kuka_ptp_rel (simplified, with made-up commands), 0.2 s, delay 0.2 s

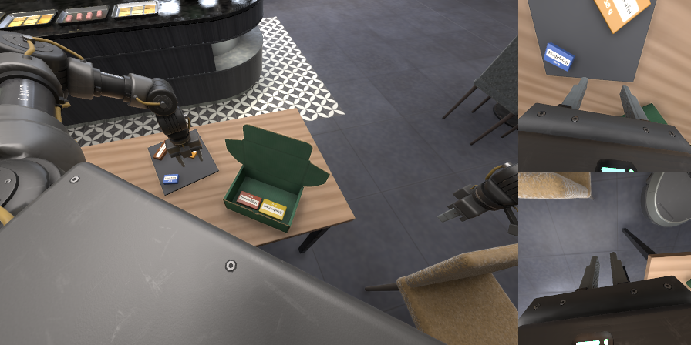R joints 90 44 -113 86 -68 2 83, 545 -384 170, 0 0 -100, -76 65 0, 20. L joints 87 64 -122 105 -56 -10 -4, 406 466 106, 0 0 -100, 74 -67 0, 59. Torso joints 868. Base. Head 26 58. Camera 112 31 749, 48 23 -85, 44 -90 0

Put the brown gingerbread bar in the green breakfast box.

L: PTP_REL {A1 -0.75, A2 0.01, A3 -1.15, A4 -9.12, A5 1.60, A6 5.29, A7 -15.40}
